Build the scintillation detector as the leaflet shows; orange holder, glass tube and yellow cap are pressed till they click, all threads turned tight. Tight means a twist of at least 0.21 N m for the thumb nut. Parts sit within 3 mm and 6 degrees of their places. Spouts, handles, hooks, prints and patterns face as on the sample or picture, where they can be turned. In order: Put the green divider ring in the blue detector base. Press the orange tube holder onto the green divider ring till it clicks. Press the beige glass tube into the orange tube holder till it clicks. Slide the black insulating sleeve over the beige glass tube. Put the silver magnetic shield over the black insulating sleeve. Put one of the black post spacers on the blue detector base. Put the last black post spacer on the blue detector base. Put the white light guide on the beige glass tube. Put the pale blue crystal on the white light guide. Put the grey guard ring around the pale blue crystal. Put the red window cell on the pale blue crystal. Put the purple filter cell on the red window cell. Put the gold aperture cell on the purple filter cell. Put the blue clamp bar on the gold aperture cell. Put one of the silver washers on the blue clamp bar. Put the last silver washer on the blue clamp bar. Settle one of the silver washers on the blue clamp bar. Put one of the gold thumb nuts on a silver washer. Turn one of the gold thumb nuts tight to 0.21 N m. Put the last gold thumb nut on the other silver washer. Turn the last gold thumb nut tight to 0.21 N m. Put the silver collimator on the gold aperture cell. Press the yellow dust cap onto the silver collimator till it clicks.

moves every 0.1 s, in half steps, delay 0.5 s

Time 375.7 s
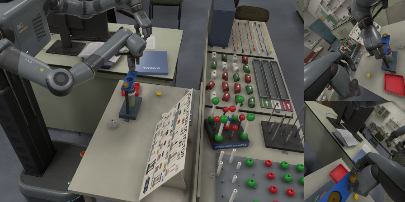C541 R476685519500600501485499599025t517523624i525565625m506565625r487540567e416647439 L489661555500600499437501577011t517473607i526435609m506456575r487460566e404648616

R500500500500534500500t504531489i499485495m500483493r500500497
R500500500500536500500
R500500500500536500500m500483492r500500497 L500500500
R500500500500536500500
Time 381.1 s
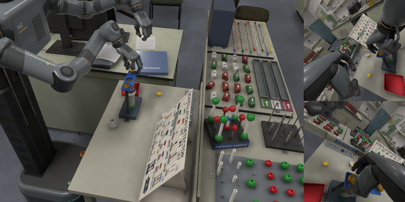C541 R477685519499600500589501454043t516517624i526576624m506576625r487541566e416649449 L489661555500600499437501577011t517473607i526435609m506456575r487460566e404648616

R499500502500400500500e499460450
R502498501502400501500
R501498498502400501500
R501498498502404501500
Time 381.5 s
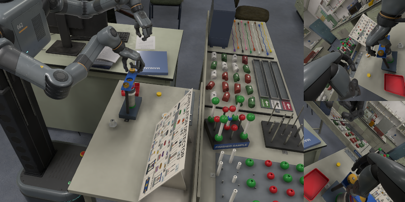C541 R477685518499600500599501516042t517517624i526576624m506576625r487541566e416644433 L489661555500600499437501577011t517473607i526435609m506456575r487460566e404648616

R502498501502404501500
R501498503502402501500
R498498503503418502500
R498498503503456502500
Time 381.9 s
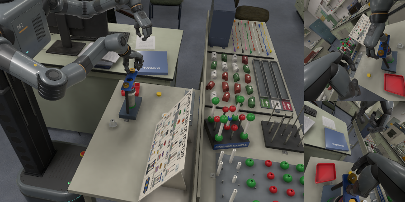C541 R477685518499600499562501578042t517517624i526576624m506576625r487541566e416636423 L489661555500600499437501577011t517473607i526435609m506456575r487460566e404648616

hold
hold
hold
hold
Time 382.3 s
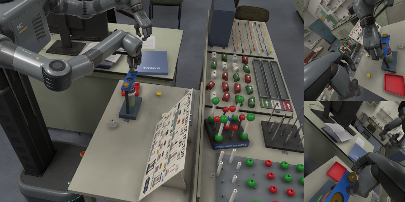C541 R477685518500600500497500600042t517517624i526576624m506576625r487541566e420631429 L489661555500600500437500577011t517473607i526435609m506456575r487460566e404648616

R497502501498500499500t500501500i500499500m500499500
Rt501507499i500497500m500497499
R496502500t500502500i500498500m500498500
Rt500505500i500496500m500495500
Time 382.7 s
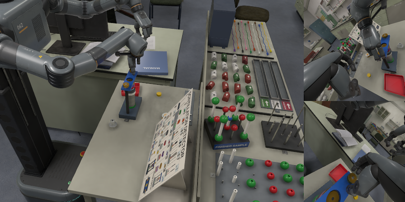C541 R477684519499600501485499599042t517517624i526576624m506576625r487541566e421631433 L489661555500600500437500577011t517473607i526435609m506456575r487460566e404648616

Ri500496500
Rt500504500i500496500m500495500
Rt500504500i500496500m500495500
Rt500504500i500496500m500495500
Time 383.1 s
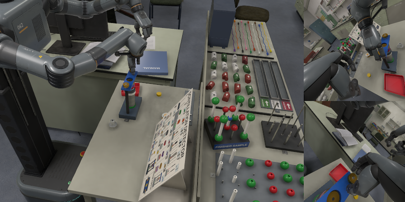C541 R477685519499600500486500599037t517521623i526574624m506575624r487541566e421631433 L489661555500600499437500577011t517473607i526435609m506456575r487460566e404648616

Rt500499500i500496500m500495500
Ri500496500m500495500
Ri500496500m500499500
Ri500495500m500501500
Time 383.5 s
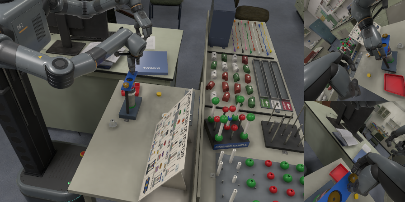C541 R477685519499600500486500599030t517524624i526570624m506570624r487541566e421631433 L489661555500600499437500577011t517473607i526435609m506456575r487460566e404648616

Rt501511498i500496499m500495498
R501500498t502527492i499489496m500487495r500500498
Rt504539484i499483493m500481491r500500497
R500500500500502500500t503531488i499485494m500485493
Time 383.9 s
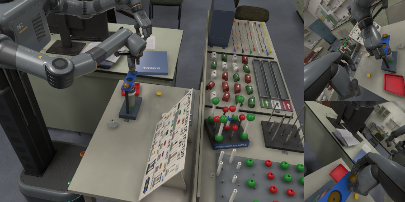C541 R476685519499600500486500599026t517523624i525566625m506565625r487541566e421631433 L489661555500600499437500577011t517473607i526435609m506456575r487460566e404648616

R500498500500514500500t503529489i499485495m500486494r500500497
R500498500500526500500r500500497
R500498500500532500500
R500498500500534500500r500500497
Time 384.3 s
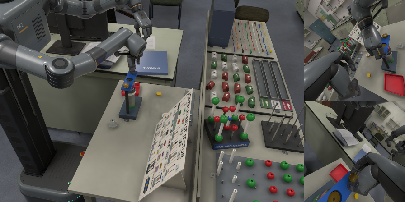C541 R477685519499600500486500599021t517526623i525564624m506563624r487541565e421631433 L489661555500600499437500577011t517473607i526435609m506456575r487460566e404648616

R502500501500534500500
R502500501500534500500
R502498501500534500500t504531488i499484494m500485493r500501498
R502498501500534500500t504535485i499482493m500483492r500501498
